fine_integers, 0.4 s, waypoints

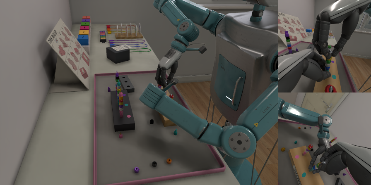R 436 1 136, 0 0 -100, 91 42 0, 6, tips 16 37 124, 23 57 124, 7 59 125. L 440 2 65, -67 -31 -67, -42 91 -1, 6, tips 15 -36 124, 24 -56 125, 6 -59 126. Base. Camera 686 693 547, -17 -83 -54, -98 18 3
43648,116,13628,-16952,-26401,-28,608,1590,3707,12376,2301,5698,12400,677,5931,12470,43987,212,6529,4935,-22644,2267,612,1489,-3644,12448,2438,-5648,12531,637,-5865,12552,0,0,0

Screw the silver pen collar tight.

43691,153,13642,-26928,-16108,-92,0,1590,4504,12078,2233,5332,12267,578,5431,12272,43947,218,6508,4943,-22636,2274,0,1694,-5292,11859,2281,-4979,12289,578,-4982,12175,-2,0,0
